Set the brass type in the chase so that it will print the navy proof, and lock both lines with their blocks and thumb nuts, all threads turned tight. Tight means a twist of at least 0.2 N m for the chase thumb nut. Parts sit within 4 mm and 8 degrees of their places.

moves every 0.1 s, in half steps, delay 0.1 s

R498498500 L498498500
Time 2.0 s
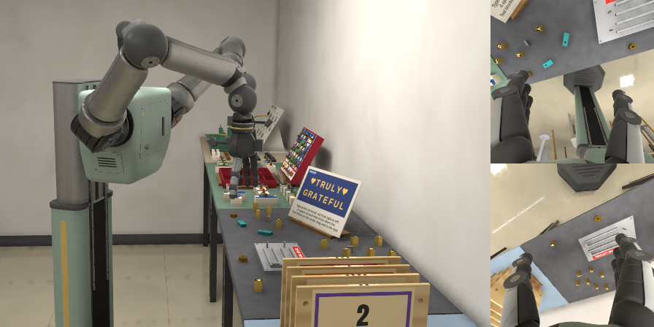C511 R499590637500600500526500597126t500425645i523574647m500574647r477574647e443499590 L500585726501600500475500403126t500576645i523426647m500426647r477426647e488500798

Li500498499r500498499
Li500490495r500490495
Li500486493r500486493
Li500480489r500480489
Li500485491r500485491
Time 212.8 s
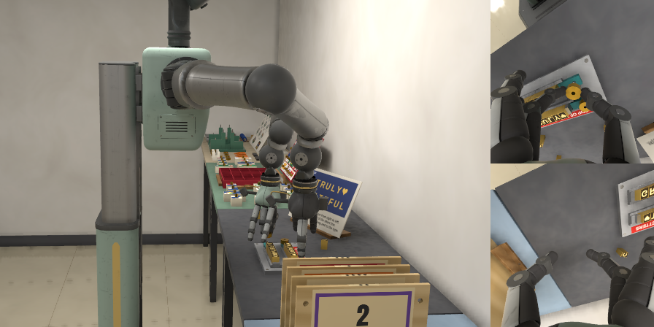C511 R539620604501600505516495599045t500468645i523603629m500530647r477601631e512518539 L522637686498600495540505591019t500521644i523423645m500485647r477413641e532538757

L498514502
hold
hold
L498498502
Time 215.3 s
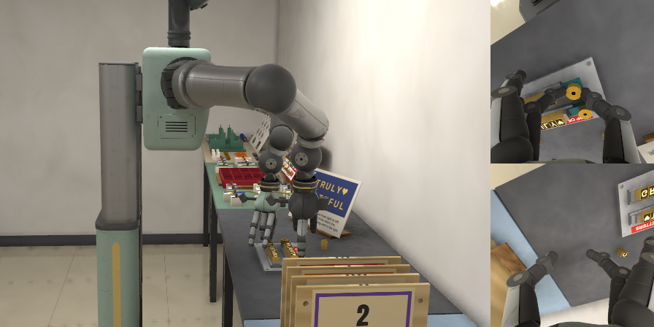C511 R539620604501600505516495599045t500468645i523603629m500530647r477601631e513518539 L522640686499600494537506593019t500521644i523423645m500485646r477413641e531541757

L498500504
hold
hold
L498498502500522500500
L498498502500546500500
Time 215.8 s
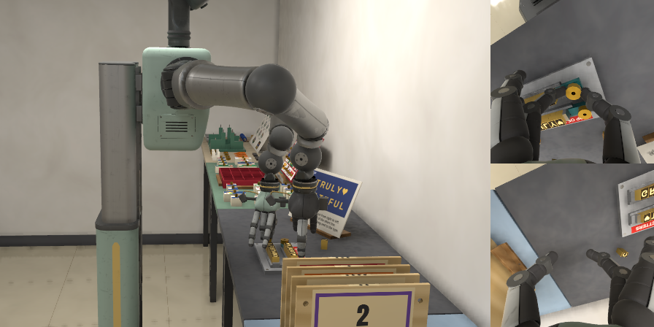C511 R539620604501600505516495599045t500468645i523603629m500530647r477601631e513518539 L522640686499600494543506590019t500521644i523423645m500485646r477413641e531541757

L498500502500572500500
L496500504500592500500e511476485
L498498504498598498500
L498498504498602498500
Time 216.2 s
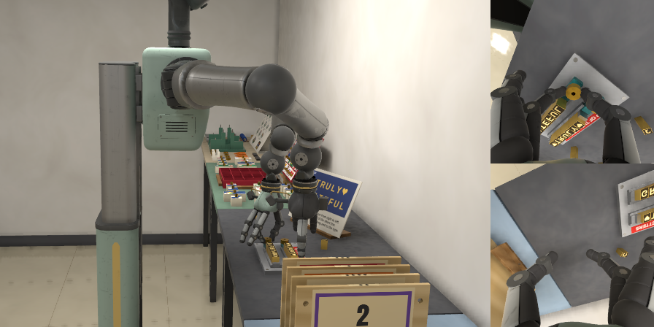C511 R539620604501600505516495599045t500468645i523603629m500530647r477601631e513518539 L522640686496600496583506555019t500521644i523423645m500485647r477413641e533538755

L498500504500602500500
L498500504500604500500e512472471
L498498504500602500500
L498498504500600500500
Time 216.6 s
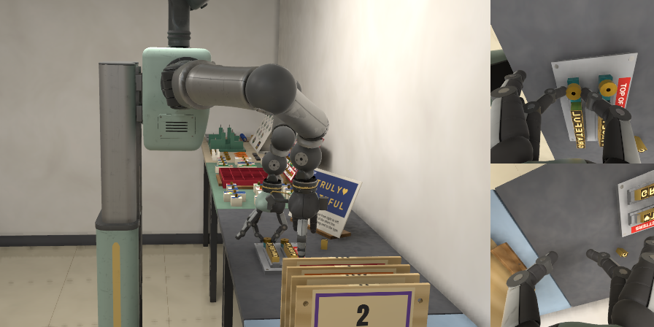C511 R539620604501600505516495599045t500468645i523603629m500530647r477601631e513518539 L522640687494600501596506472019t500521644i523423645m500485646r477413641e536531748

L498498504498582500500
L498500504498560500500e506478480
L498498502500534498500
L496498502
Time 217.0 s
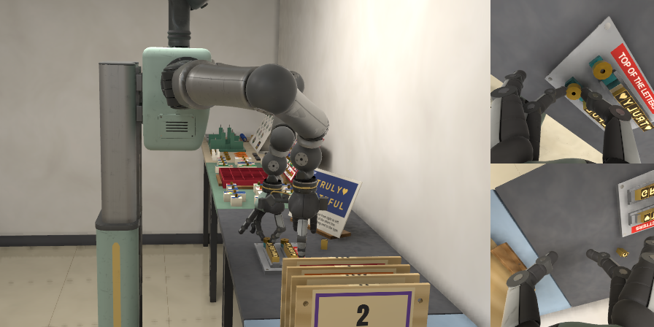C511 R539620604501600505516495599045t500468645i523603629m500530647r477601631e513518539 L522640687495600503574506432019t500521644i523423645m500485646r477413641e537528745

hold
hold
L498500502500500500500t500494498m500508497r500499499
L498500502500502500500t500499500m500501500r500499500
Lt500501500m500499500
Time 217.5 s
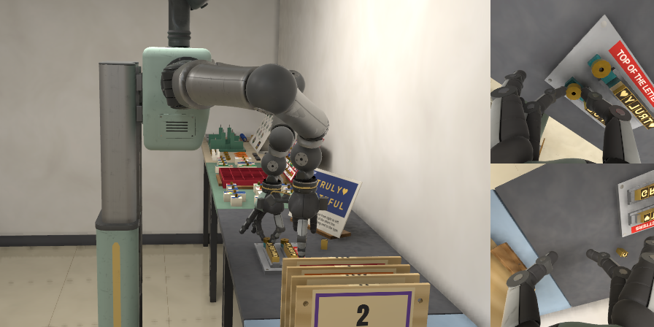C511 R539620604501600505516495599045t500468645i523603629m500530647r477601631e513518539 L522640687495600503572506430020t500522645i523423645m500484647r477414642e537527743

L496498504500494502500r500499499
L494498504502476506500t500501500m500499500
L494496506503456510500t500501500r500501501
L494494506505432516500t500504500i500498499m500495500
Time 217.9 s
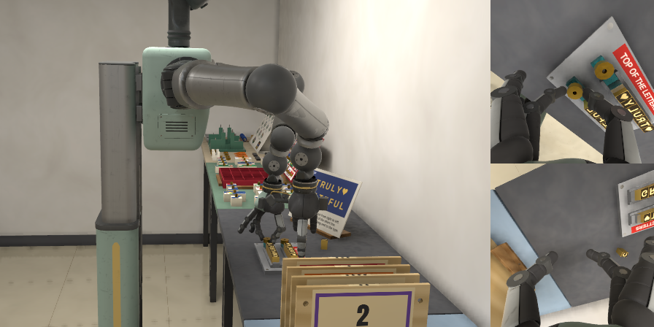C511 R539620604501600505516495599045t500468645i523603629m500530647r477601631e513518539 L521640687491600503582510444024t500525645i523423645m500483647r477413641e537528746

L494494506504412522500t500508500i500487493m500489500r500492494
L498492504506402525500t500511499i500484491m500487500r500489492
L500492500506402525500t500510499i500484490m500490500r500491494
L502492496504422520500t500505500i500487491r500493495
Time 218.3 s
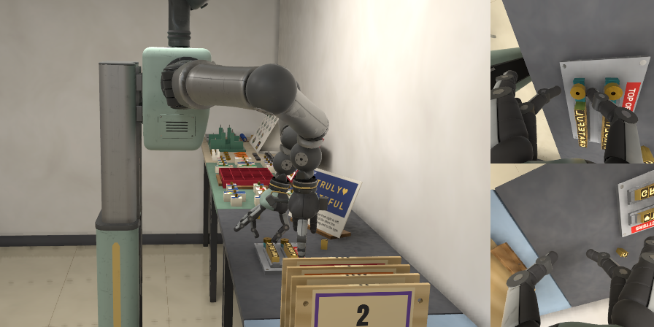C511 R539620605501600505516495599045t500468645i523603629m500530647r477601631e513518539 L521639687476597496597524501044t500534645i523410639m500473647r477408638e534533753

L502494498503446514500t500499500i500490492r500492493
L500496498502472506500t500496500r500494495
L498498500500490502500t500496500i500496497
Lt500497500r500496496
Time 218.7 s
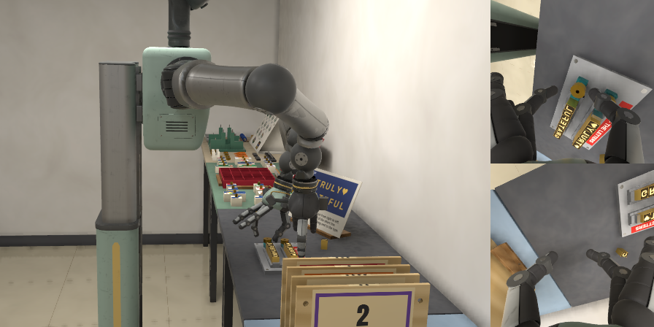C511 R539620605501600505516495599045t500468645i523603629m500530647r477601631e512518539 L521638686470595488588532534048t500535645i523399630m500469647r477401632e531537760

hold
L496498500
L491498485r500496496
L484498471r500496496e510500471
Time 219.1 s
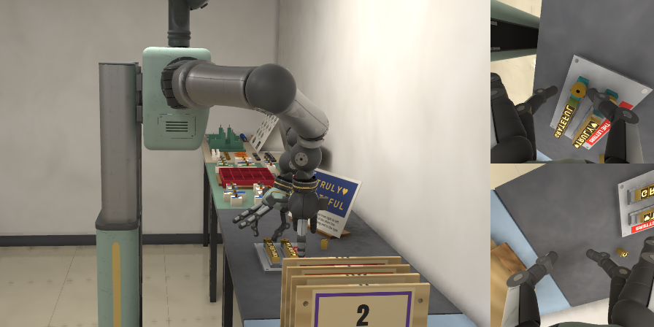C511 R539620605501600505516495599045t500468645i523603629m500530647r477601631e512518539 L521638686470595488588533535046t500533645i523397629m500469647r477401633e531537760

L480498470
L478498476t500497500
L471500484t500495500
L466500495t500494500
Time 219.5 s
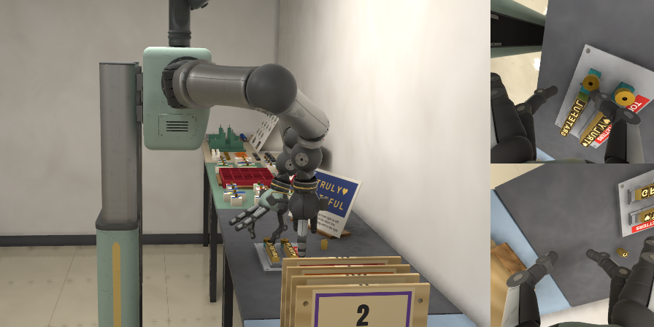C511 R539621604501600505516495599045t500468645i523603629m500530647r477601631e513518539 L518637680470595488588532534050t500537645i523397629m500469647r477401633e533538755

L465500507t500493499r500496496
L468500520t500493499
L476500530
L485500535t500499500r500496496
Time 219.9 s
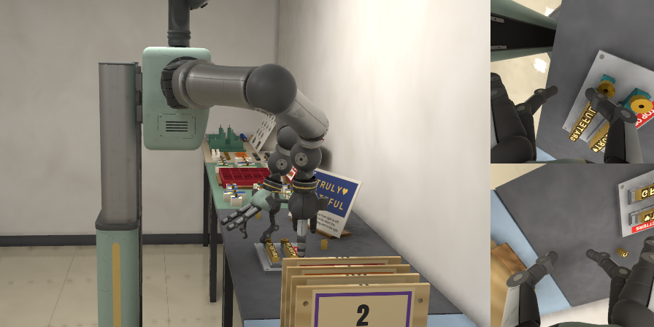C511 R539620604501600505516495599045t500468645i523603629m500530647r477601631e513518539 L511637681470595488588532534041t500528644i523397629m500469647r477401633e532539757

L495500536t500501500
L504500530t500502501
L512500525t500503501r500496496
L519500518t500503501
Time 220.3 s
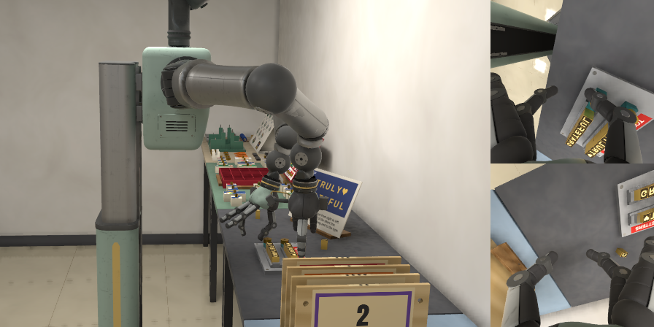C511 R539620605501600505516495599045t500468645i523603629m500530647r477601631e513518539 L512638688470595488588533534043t500530645i523397629m500469647r477402633e530538763

L523500508t500503500
L524498496
L523498486r500496496
L522498476
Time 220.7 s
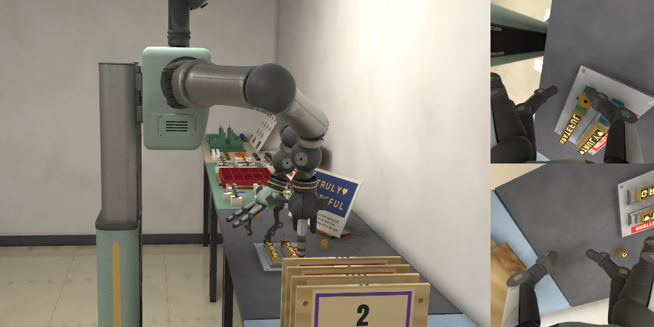C511 R539620605501600505516495599045t500468645i523603629m500530647r477601631e513518539 L517638688470595488588533535046t500533645i523397629m500469647r477402633e530537762

L512498469
L501498466r500494494
L488498469
L478498474t500496500
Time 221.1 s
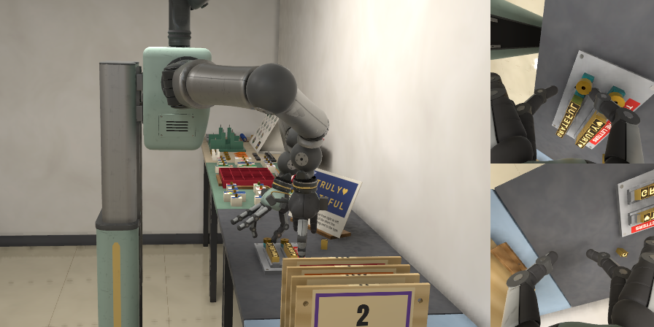C511 R539620605501600505516495599045t500468645i523603629m500530647r477601631e513518539 L520638682470595488588532535049t500536645i523397629m500469647r477402633e532538758

L471498484t500495500r500496496
L466498493t500494499
L465500507t500493499e500500502
L466502519t500493499
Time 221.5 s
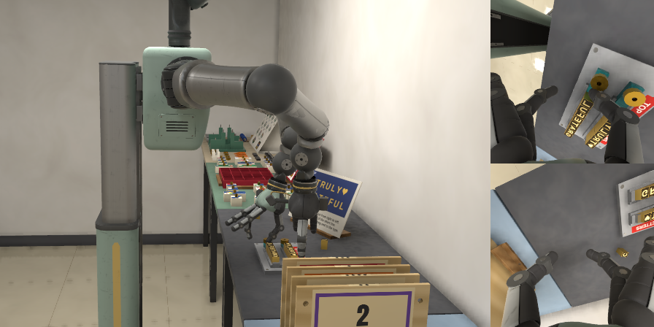C511 R539620604501600505516495599045t500468645i523603629m500530647r477601631e513518539 L515637679470595487588532534048t500535645i523397629m500469647r477401633e533539755

L474500530
L483500535r500496496
L493502536t500501500
L502500530t500503501
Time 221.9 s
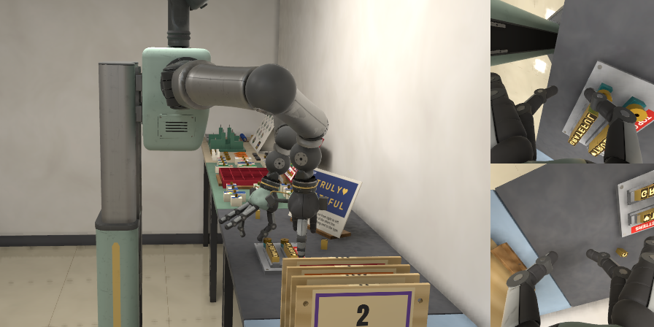C511 R539620605501600505516495599045t500468645i523603629m500530647r477601631e513518539 L510638685470595488588532534041t500528644i523397629m500469647r477402633e531539759

L512498523t500504501
L519498518r500496496
L523500508
L524500496
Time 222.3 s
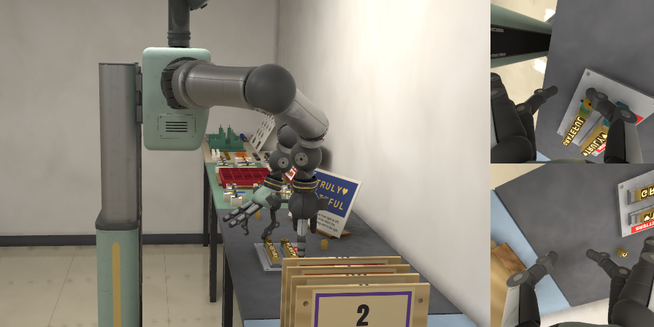C511 R539620604501600505516495599045t500468645i523603629m500530647r477601631e512518539 L514638689470595488588533534044t500531645i523397629m500469647r477402633e530538764

L521500486
L520498475t500501500r500496496
L510498469t500501500
L501498466r500494494
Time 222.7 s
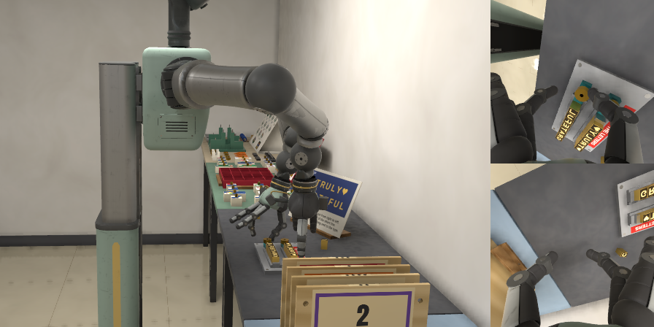C511 R539620605501600505516495599045t500468645i523603629m500530647r477601631e512518539 L519638685470595488588532535049t500536645i523397629m500469647r477402633e532537759

L488498469t500497499
L478498474t500495499
L469498484t500494499r500496496
L466498493t500493499
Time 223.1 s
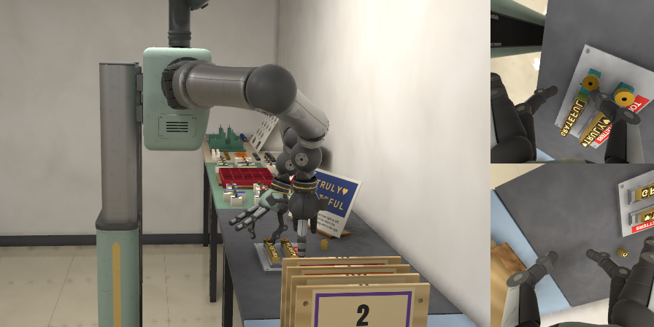C511 R539621604501600505516495599045t500468645i523603629m500530647r477601631e512518539 L518638680470595488588532534050t500537645i523397629m500469647r477401632e533538755

L465500507t500492499
L466500519
L474502530
L483502533r500496496
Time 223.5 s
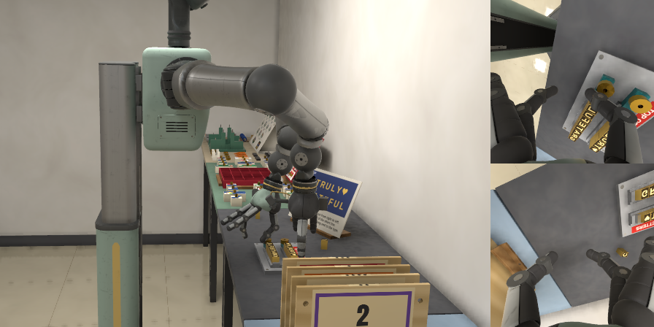C511 R539620604501600505516495599045t500468645i523603629m500530647r477601631e513518539 L511637682470595488588532534042t500529644i523397629m500469647r477402633e532540758

L493500534t500501500
L504500530t500502501e494486522
L512500525t500503501e497484516
L519498518t500503501r500496496e497492510
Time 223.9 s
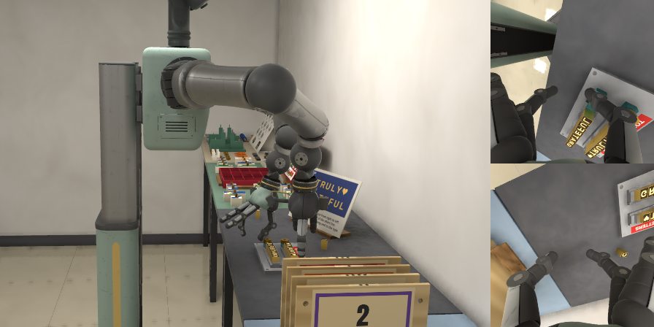C511 R539620605501600505516495599045t500468645i523603629m500530647r477601631e513518539 L511638688470595488588533534043t500530644i523397629m500469647r477402633e530539762

L521498508t500503500
L524498498t500502500
L523500486
L520500475r500496496
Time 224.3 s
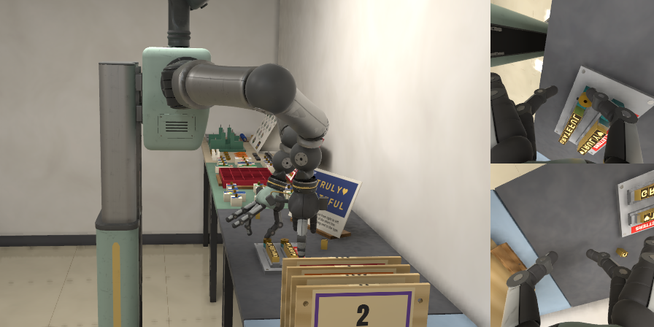C511 R539620605501600505516495599045t500468645i523603629m500530647r477601631e512518539 L517638688470595488588533535045t500532645i523397629m500469647r477402633e531537762

L510498469t500501500
L499498466
L489498467t500497500
L478498474t500495500r500496496
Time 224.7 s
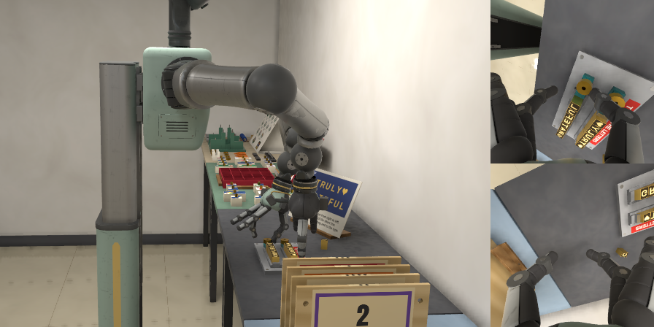C511 R539621604501600505516495599045t500468645i523603629m500530647r477601631e512518539 L519638682470595488588532535050t500537645i523397629m500469647r477402633e533538756

L471498486
L466500495t500493499
L465500507t500492499
L466500519t500492499r500496496
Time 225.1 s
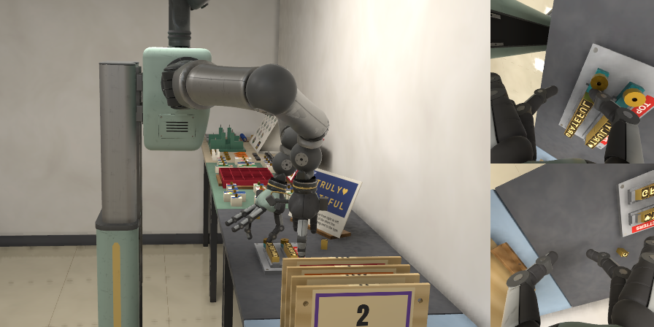C511 R539620604501600505516494599045t500468645i523603629m500530647r477601631e512518539 L515637679470595487588532534048t500535645i523397629m500469647r477403634e533539755

L472500530
L481502535
L493500534t500501500
L504500530t500503501r500496497
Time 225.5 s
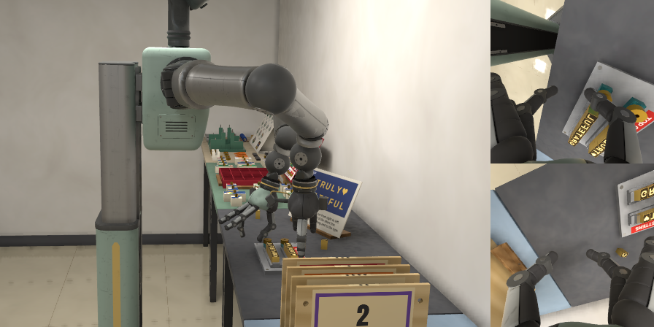C511 R539620605501600505516495599045t500468645i523603629m500530647r477601631e513518539 L510638685470595488588532534042t500529644i523397629m500469647r477403634e531540759

L512500523t500504501
L517498515
L521498508t500502500r500496496e504486496
L528500498e507490489
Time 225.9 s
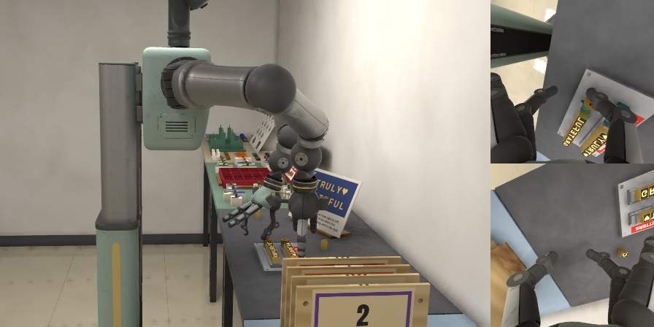C511 R539620604501600505516495599045t500468645i523603629m500530647r477601631e512518539 L514638689470595488588533534045t500532645i523397629m500469647r477400632e530538764

L531500488r500496497e510494481
L533498485r500497498
L523498488t500501500r500497497
hold
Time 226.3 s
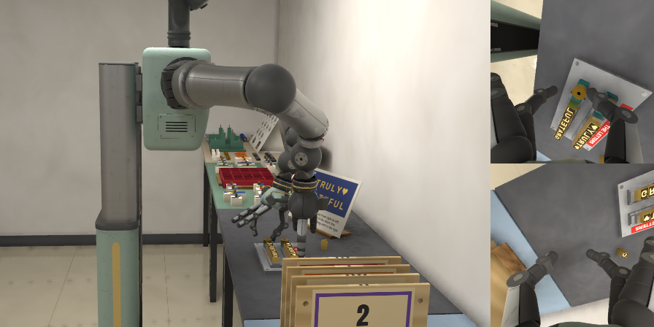C511 R539620604501600505516495599045t500468645i523603629m500530647r477601631e512518539 L521638686470595488588533534045t500533645i523397629m500469647r477399630e532536760

Lr500498498
hold
hold
hold
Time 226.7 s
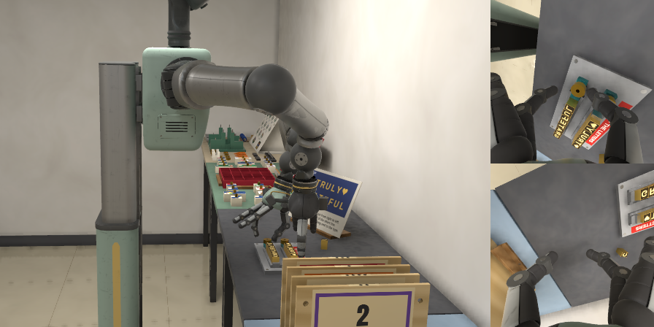C511 R539620605501600505516495599045t500468645i523603629m500530647r477601631e512518539 L521638686470595488588533534046t500533645i523397629m500469647r477399631e532536760

L491498485
L482498471
L478498468
L476498474t500497500
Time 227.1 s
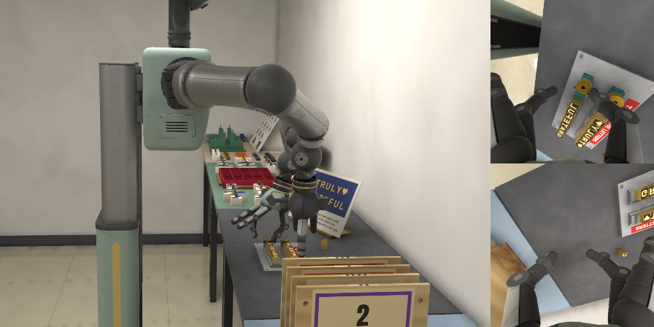C511 R539620605501600505516495599045t500468645i523603629m500530647r477601631e512518539 L519637682470595488588532535050t500537645i523397629m500469647r477399631e533537756

L471500486
L466500495t500493499
L465500507t500492499
L466500519
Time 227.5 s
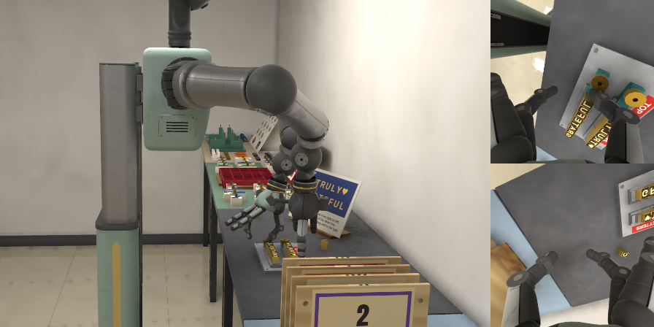C511 R539620604501600505516494599045t500468645i523603629m500530647r477601631e512518539 L514637679470595488588532534046t500533645i523397629m500469647r477399631e533539755

L476500530t500496499
L485502535
L495500534t500501500
L504500528t500503501
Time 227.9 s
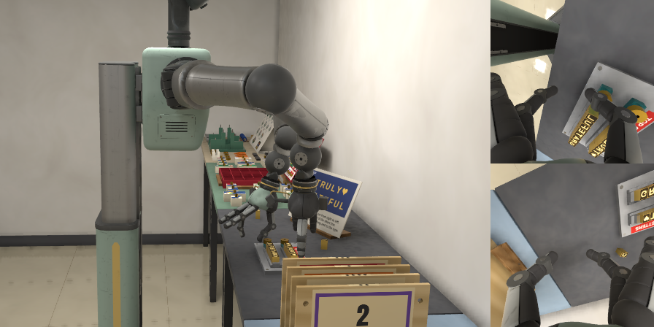C511 R539620605501600505516495599045t500468645i523603629m500530647r477601631e513518539 L510638686470595488588532534042t500529644i523397629m500469647r477399631e531539761

L512498523
L519498518
L523500508
L524500498t500501500
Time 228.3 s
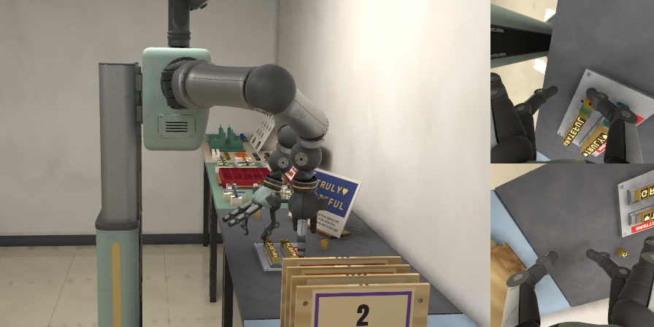C511 R539620604501600505516495599045t500468645i523603629m500530647r477601631e512518539 L514638689470595488588533534045t500532645i523397629m500469647r477399631e530538764

L523498488
L520498475
L512498469t500501500
L501498466
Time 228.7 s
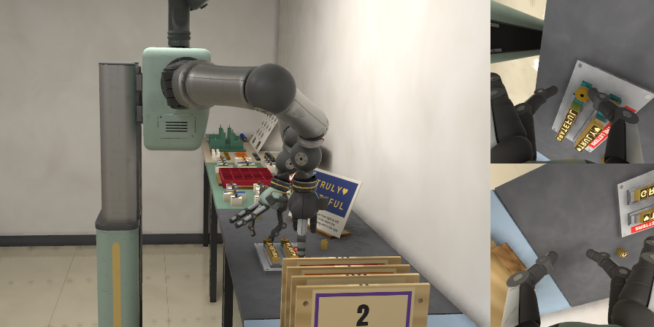C511 R539620605501600505516495599045t500468645i523603629m500530647r477601631e512518539 L519638685470595488588532535049t500536645i523397629m500469647r477399631e531538759

L488498469
L478498474t500495499
L469498484t500494499e505500482
L464500493t500492499e503500490
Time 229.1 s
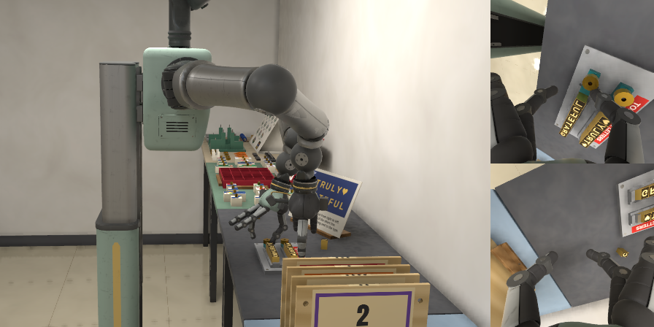C511 R539620604501600505516495599045t500468645i523603629m500530647r477601631e512518539 L517637679470595488588532534051t500538645i523397629m500469647r477399631e533538755

L463500507t500491499e498504504
L464500519t500492499e493510515
L476500530t500495500e492502521
L483500533e490502525
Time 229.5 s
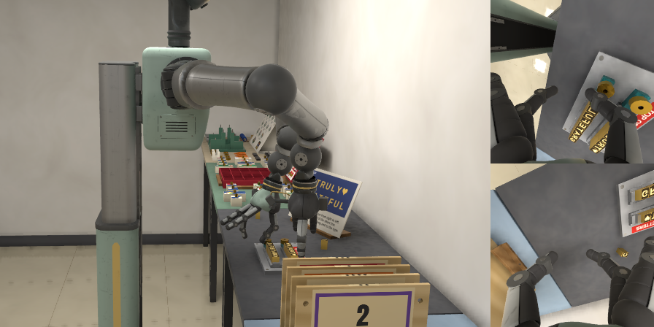C511 R538620604501600505516494599045t500468645i523603629m500530647r477601631e513518539 L511638681470595488588532534042t500529644i523397629m500469647r477399630e532539756

L496500532t500502501e490500525
L504500528t500504501e492494523
L512500523t500504500
L517498517
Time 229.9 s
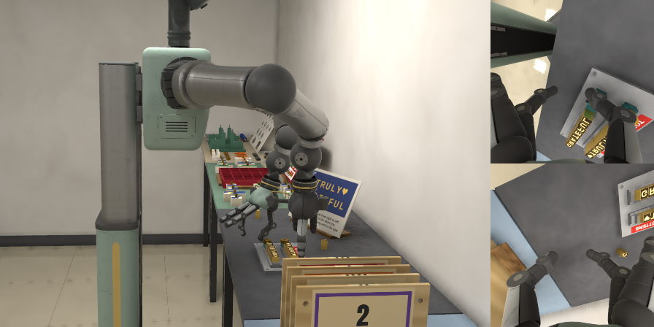C511 R539620604501600505516495599045t500468645i523603629m500530647r477601631e512518539 L512638688470595488588533534044t500531645i523397629m500469647r477399630e530538763

L521498510
L524500498
L523500486
L520498475
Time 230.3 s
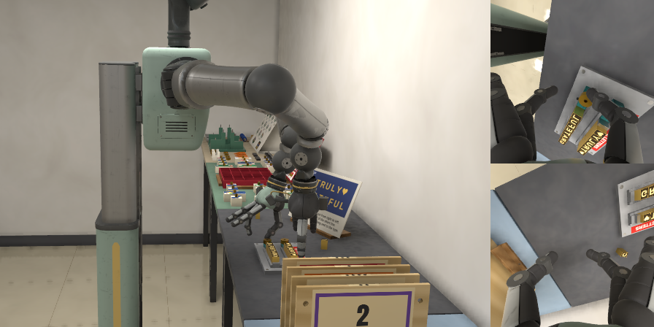C511 R539620605501600505516495599045t500468645i523603629m500530647r477601631e512518539 L516638689470595488588533535045t500532645i523397629m500469647r477399630e530537763

L510498469
L499498464
L485498467
L474498472t500495500
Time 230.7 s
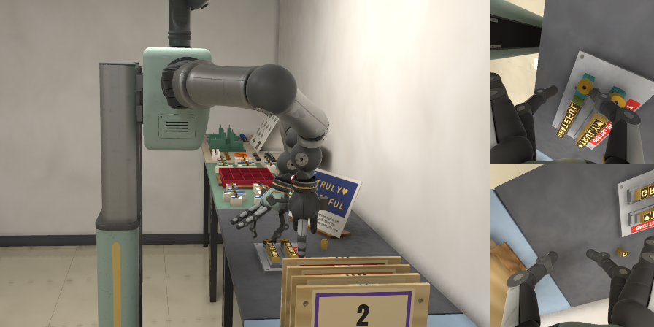C511 R539620605501600505516495599045t500468645i523603629m500530647r477601631e513518539 L519638682470595488588532535050t500537645i523397629m500469647r477399630e532538757

L465500483t500493500
L460500495t500492500
L461500507t500492500
L465500517t500494499
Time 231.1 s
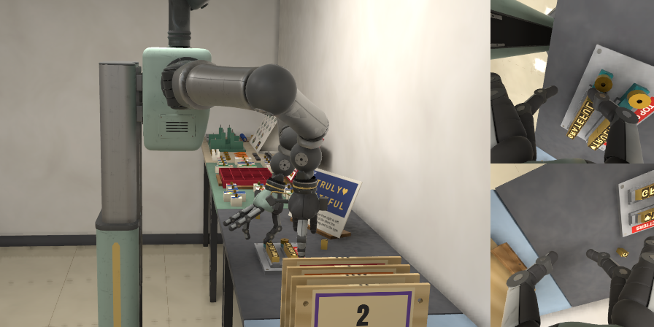C511 R539620604501600505516495599045t500468645i523603629m500530647r477601631e513518539 L512638679470595488588532534044t500531645i523397629m500469647r477399630e533540755

L474500524t500500499
L484500531t500502500
L495498534t500503500
L505498533
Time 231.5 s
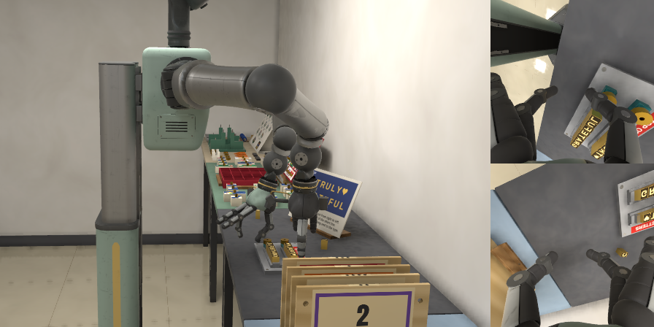C511 R539620605501600505516495599045t500468645i523603629m500530647r477601631e513518539 L508638684470595488588533534044t500531645i523397629m500469647r477399630e531540759

L514498527
L522500522t500501500
L529500510e504486496
L532500498
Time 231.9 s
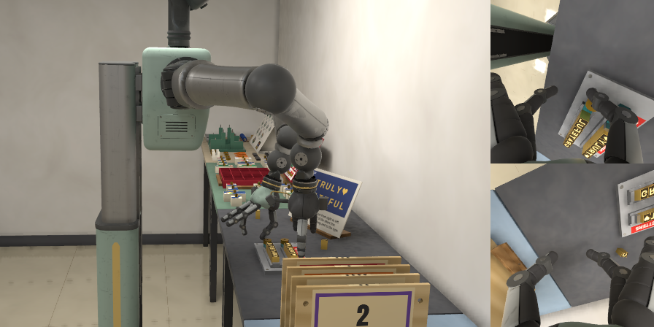C511 R539620605501600505516495599045t500468645i523603629m500530647r477601631e512518539 L514638689470595488588533534045t500532645i523397629m500469647r477399630e530538764

L535498487
L535498483
L521498488
hold
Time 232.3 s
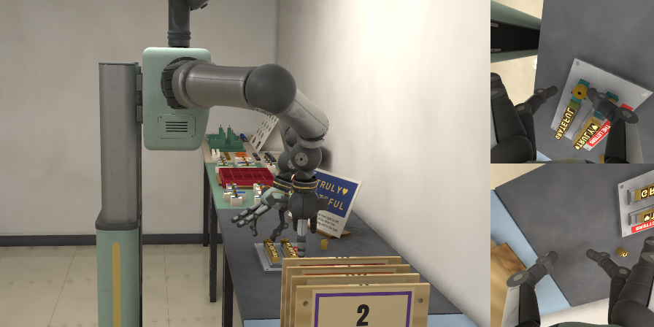C511 R539620604501600505516495599045t500468645i523603629m500530647r477601631e512518539 L521638687470595488588533534046t500533645i523397629m500469647r477399630e531537761

L498500502
hold
L498500502502496498500t500499500m500502500r500499499
L498502502507482492500t500495500m500505500
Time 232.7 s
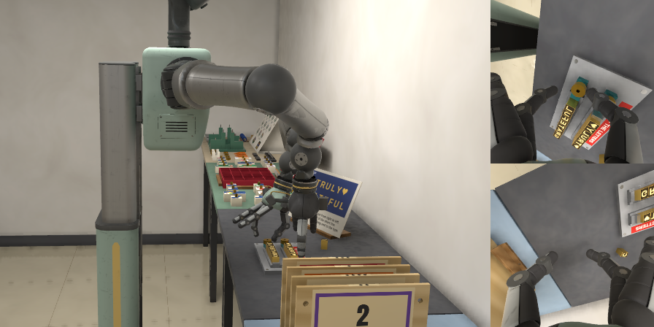C511 R539620605501600505516495599045t500468645i523603629m500530647r477601631e512518539 L521638687470595488588532535045t500533645i523397629m500469647r477399630e531537760

L498504502511464485500m500505500
L498506504516450479500t500495500m500505500
L500506504518446477500t500499500m500502500
L500504502516452479500t500495499i500501501m500508498r500499499
